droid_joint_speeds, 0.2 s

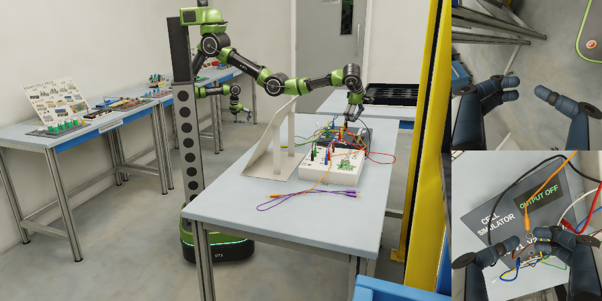R joints 31 53 52 37 -92 117, 691 -518 988, -6 2 -100, -78 -62 3, 19, tips 0 -19 129, 12 17 130, -12 18 130. L joints -1 -44 135 0 -99 1, 258 219 806, 55 0 -84, -84 1 -55, 21, tips 0 20 130, 12 -18 131, -12 -18 131. Torso joints 614. Base. Camera 46 -2091 1505, 2 93 -36, 100 -5 -7

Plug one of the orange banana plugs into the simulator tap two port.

[0.00, -0.04, -0.02, 0.00, 0.05, -0.03, 0.85, 0.000, 0.000, 0.000, 0.000, 0.000, 0.000, 0.000, 0.000, 0.000, 0.00, 0.00, 0.00, 0.00, 0.00, 0.00, 0.84, 0.000, 0.000, 0.000, 0.000, 0.000, 0.000, 0.000, 0.000, 0.000, 0.000, 0.000, 0.000, 0.00]
